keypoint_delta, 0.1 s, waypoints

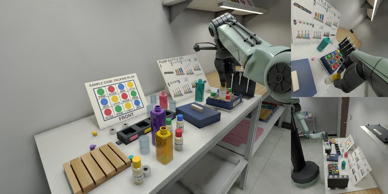R 349 196 697, 12 99 -9, 52 1 85, 8, tips 20 37 148, 21 74 150, 8 54 76, -14 52 68. Base. Camera 378, -2 33 94, 100 7 0

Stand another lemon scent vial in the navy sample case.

R569486572506499509497499495t501511497i501489497m500500500r500500500 B500500500
